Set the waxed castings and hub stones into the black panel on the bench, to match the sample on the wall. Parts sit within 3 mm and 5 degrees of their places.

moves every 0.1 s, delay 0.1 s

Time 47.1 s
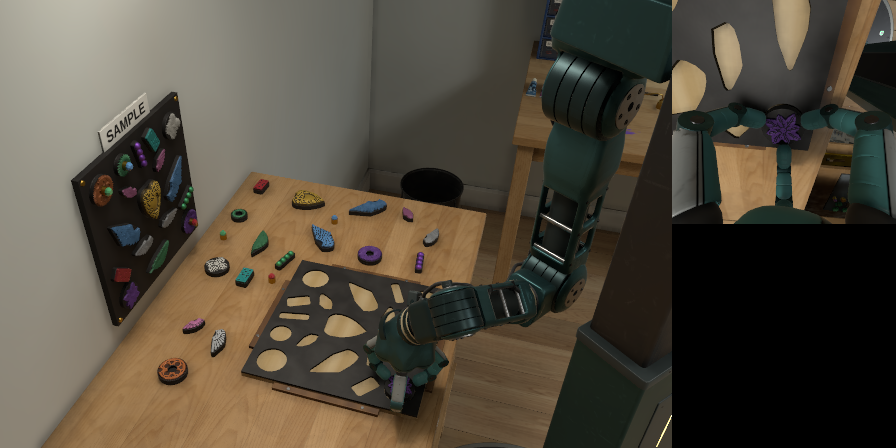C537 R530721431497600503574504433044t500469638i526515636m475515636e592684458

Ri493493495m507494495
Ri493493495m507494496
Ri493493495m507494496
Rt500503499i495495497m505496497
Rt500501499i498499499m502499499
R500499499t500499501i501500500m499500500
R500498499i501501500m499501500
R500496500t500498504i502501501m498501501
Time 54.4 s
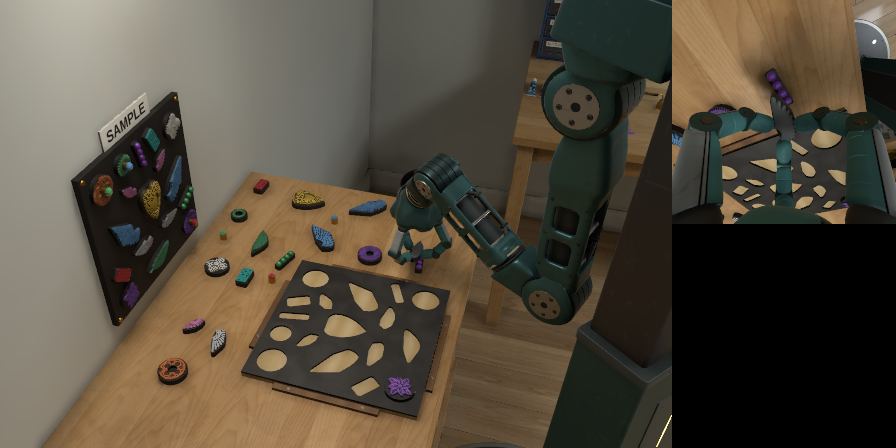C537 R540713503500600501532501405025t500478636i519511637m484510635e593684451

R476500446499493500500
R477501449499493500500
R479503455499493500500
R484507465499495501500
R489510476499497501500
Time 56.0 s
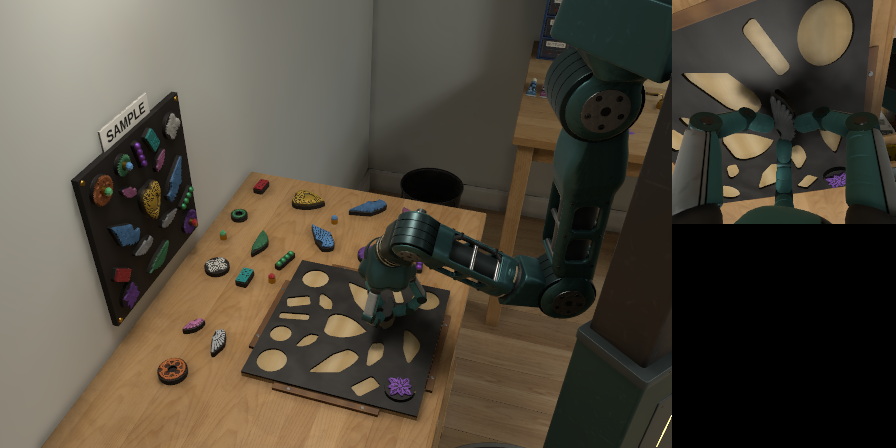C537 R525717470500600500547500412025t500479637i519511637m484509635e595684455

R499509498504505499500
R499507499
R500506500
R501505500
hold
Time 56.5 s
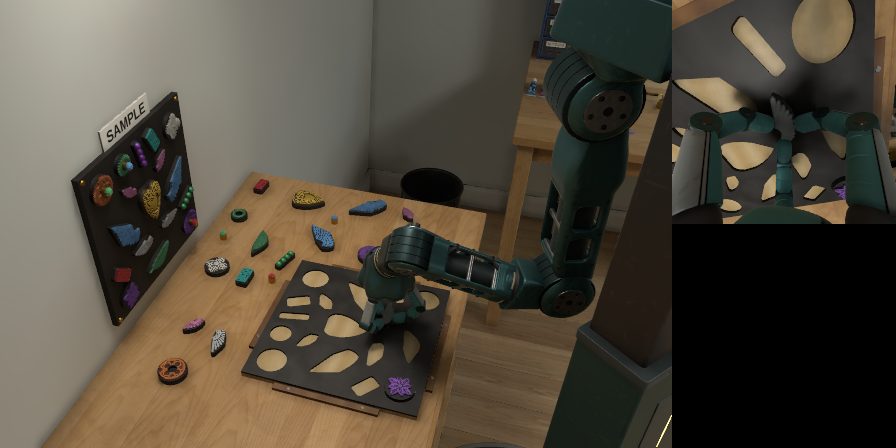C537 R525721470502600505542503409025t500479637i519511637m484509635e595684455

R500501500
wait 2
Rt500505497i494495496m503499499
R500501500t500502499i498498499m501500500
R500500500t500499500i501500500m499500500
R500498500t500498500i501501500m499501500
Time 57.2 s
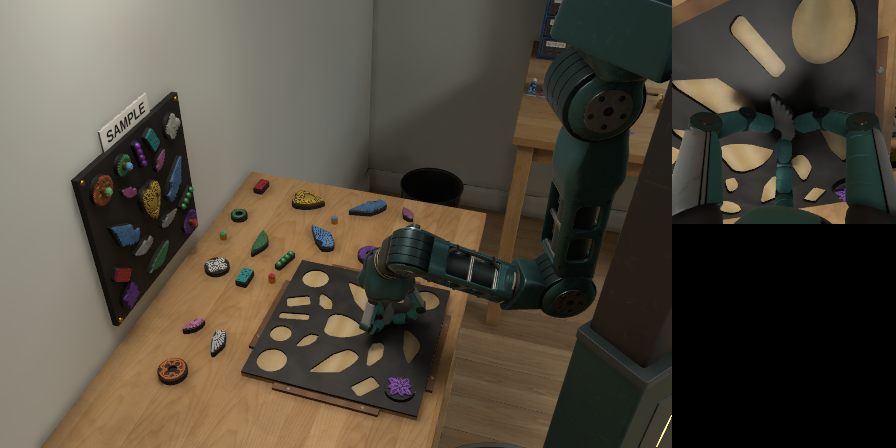C537 R525722470501600504542503409025t500478637i519511637m484509636e595684455

R500491500t500497500i502501500m498501500
R498484502500501500500t500497500i502501500m496502500
R489482512500507501500
R477485524500514501500m497502501
R465491538499522501500
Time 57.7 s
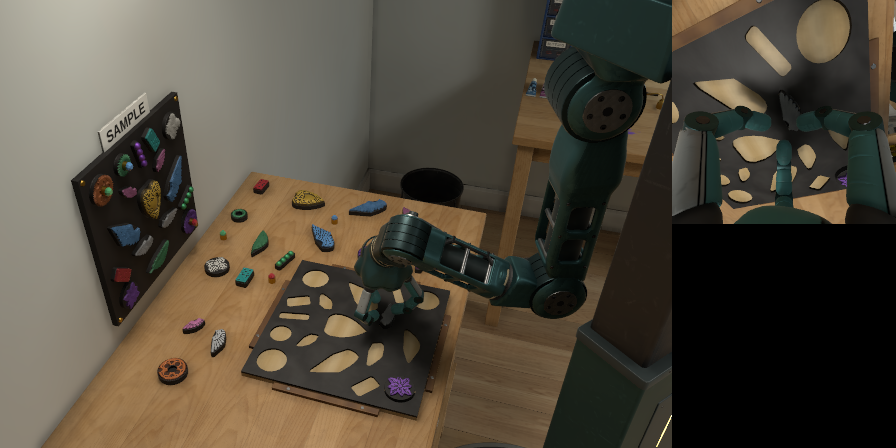C537 R523716473501600504536504407032t500475637i521512637m480512636e591685455

R456497547499528501500
R452500552499531501500
R452500552500531501500
R452499552500531501500
R453499551500530501500
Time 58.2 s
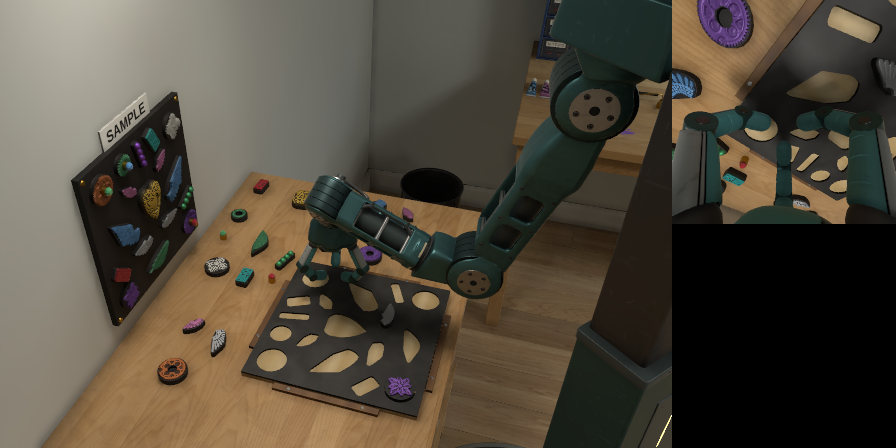C537 R500715497501600501487501401033t500475637i521512637m479512636e561680461

R456500548500528501500
R461502542500525501500
R471504531500519501500
R481506520500512501500
R490509510501506501500
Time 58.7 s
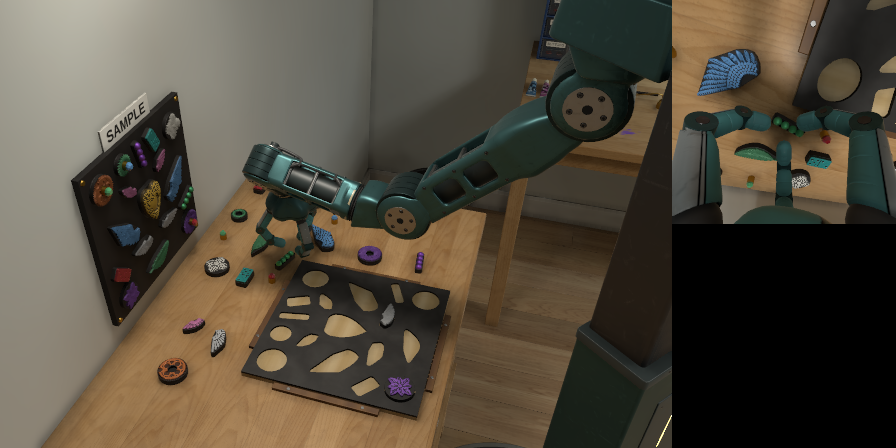C537 R481716517501600499447500415033t500475637i522512637m479512636e533661477

R496509503
hold
R500502499
hold
hold
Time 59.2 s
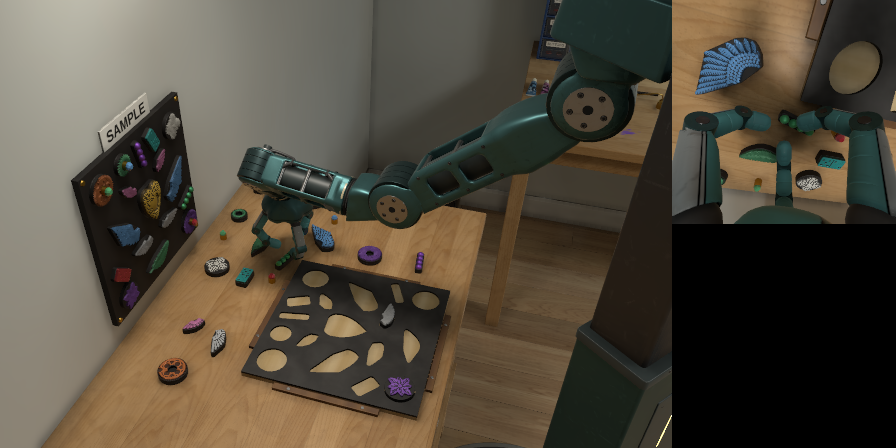C537 R479719519500600500444500417033t500475637i522512637m479512636e530657479

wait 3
R501506499t500502500i499499500m501500500
R501512498t500504499i496498498m504498498
R501513498t500503500i498499500m502499500
R500508500t500501499i498499499m502499499
R500504500t500503499i496498498m504498499
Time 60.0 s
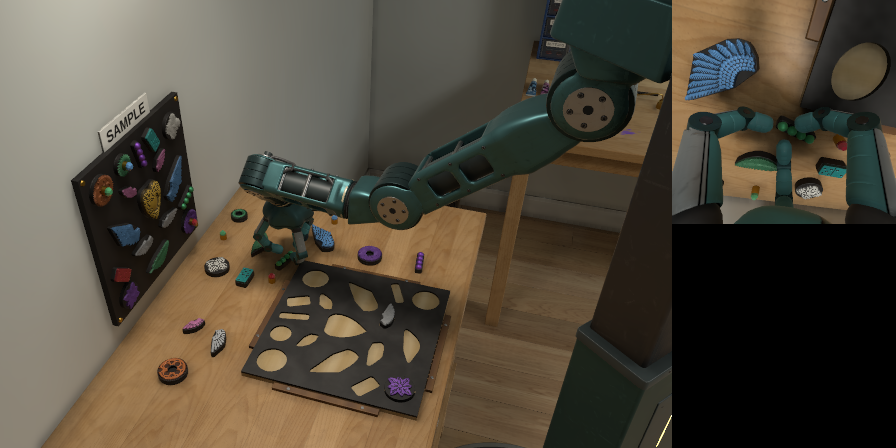C537 R479722518500600500444500417028t500478636i519511636m481511636e530657479

Rt500499500i499500500m501500500
Rt500502500i497498499m503498499
Rt500500501i501501501m498501501
Rt500502501i499499501m501499501
R500501500t500504500i497498501m503498501
R500502500t500505500
Rt500505500i496498500m504498500
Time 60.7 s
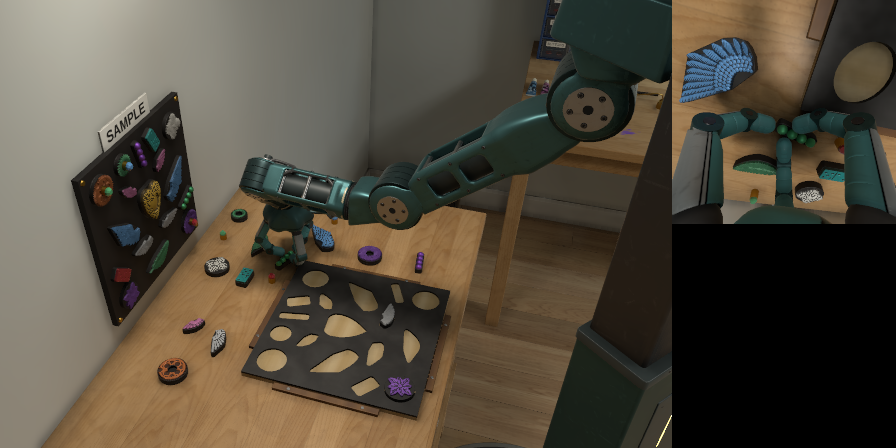C537 R479724518500600500444500417021t500481636i516509636m484509636e530657479

Rt500504500i500500501m500500501
Rt500499500i499500500m501500500
Rt500500499i496498497m504498497
Rt500502497i493496495m507496495
Rt500505497i492495494m509495494
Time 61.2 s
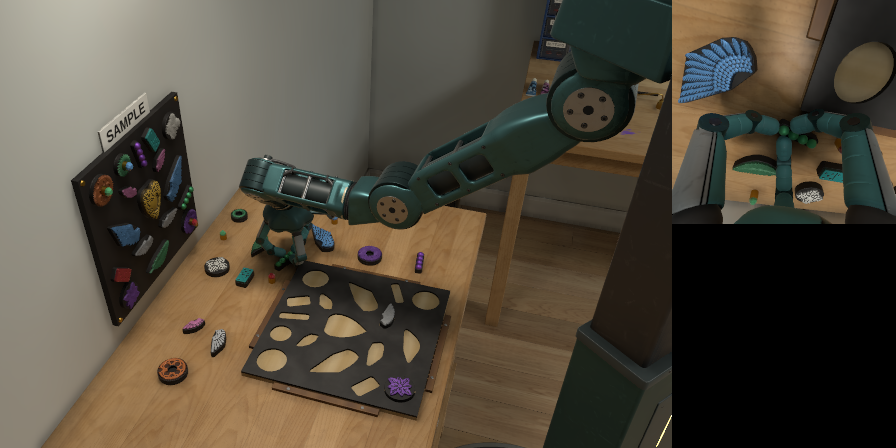C537 R479724518500600500444500417016t500485636i515508637m485508637e530657479

hold
R500499501
R500493501
R501485500500499500500
R506477497500497500500
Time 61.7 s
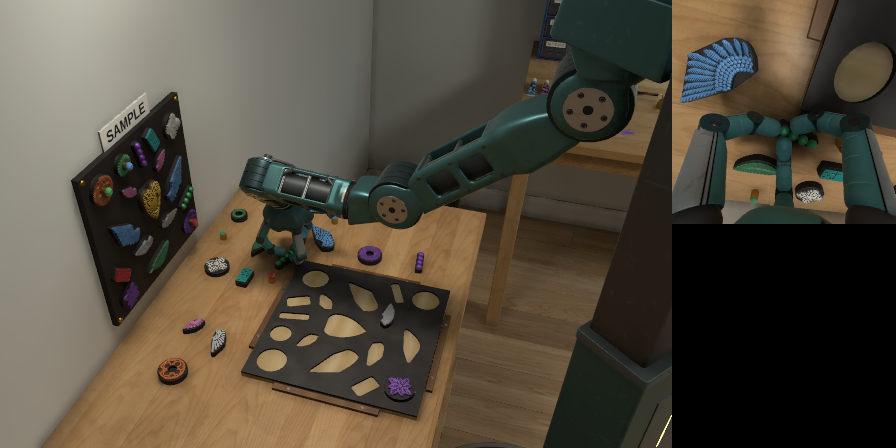C537 R479723518500600500444500417015t500487635i515508637m485508637e530657479

R514474493500494500500
R529481486500489500500
R543490479500483500500
R553497475500479500500
R557499473500478500500
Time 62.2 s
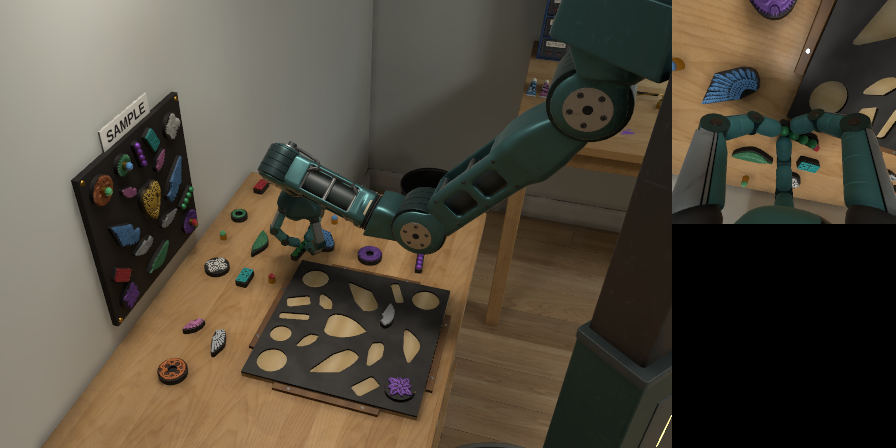C537 R490713513500600500457500410015t500487635i515509637m485508637e543669473

R559500472500477499500
R559500472500477499500
R555501474500478499500
R550502477500480499500
R540505481499484499500
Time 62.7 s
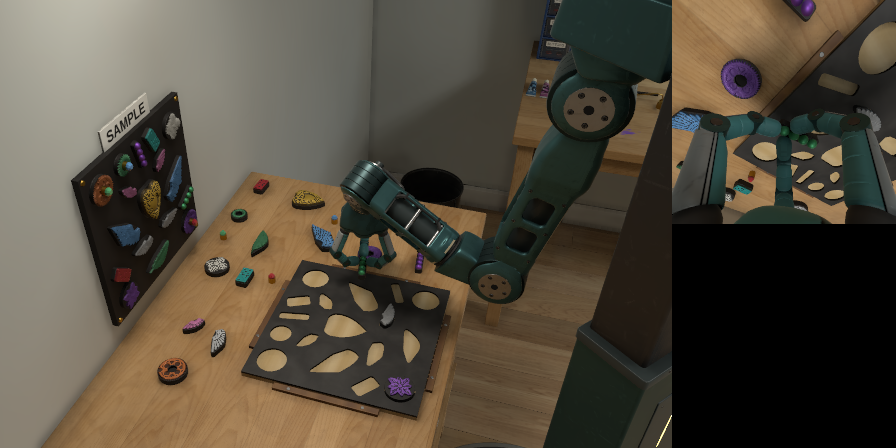C537 R519713500499600501495501400015t500487635i515509637m485508637e574683460

R529508486499489500500
R516510493500494500500
R507510498500497499500
R501507500
hold
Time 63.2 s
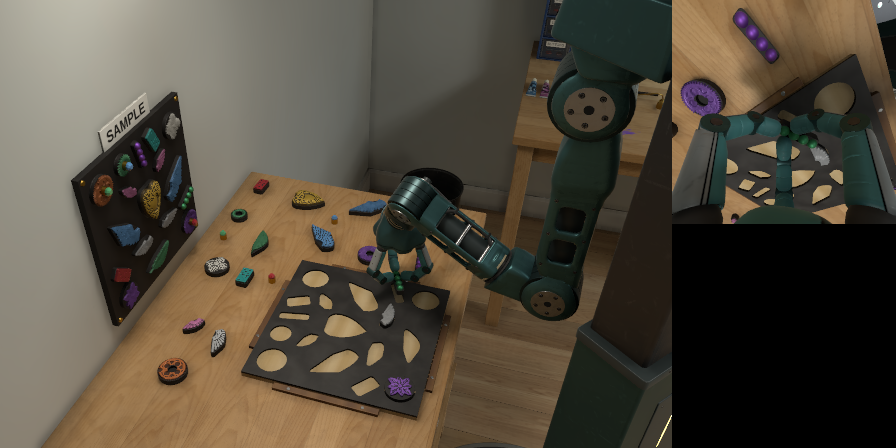C537 R532716494500600501514501401015t500487635i515509637m485508637e591685454

Rm509496494
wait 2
Rm509496494
Rm509496494
Rm509496494
Rm509496494
Rm509496494
Rm509496494
R500503500m509496494
R500507500m509496494
